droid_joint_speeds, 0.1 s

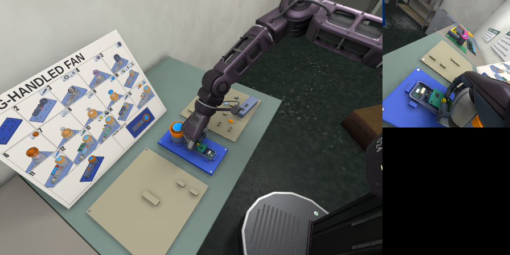R joints 98 23 -123 88 119 -25 -28, 515 20 28, -1 1 -100, 29 96 0, 5, tips 15 26 91, 16 50 92, 6 38 52, -9 35 47, -18 35 43. Torso joints 599. Base. Camera 380 333 561, 27 -55 -79, -91 -42 -2

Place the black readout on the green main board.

[0.00, 0.00, 0.00, 0.00, 0.00, 0.00, 0.00, 0.92, 0.000, 0.000, 0.000, 0.000, 0.000, 0.000, 0.000, -0.010, 0.030, 0.001, -0.006, 0.026, -0.002, -0.005, 0.020, 0.000, 0.000, 0.000, 0.00]
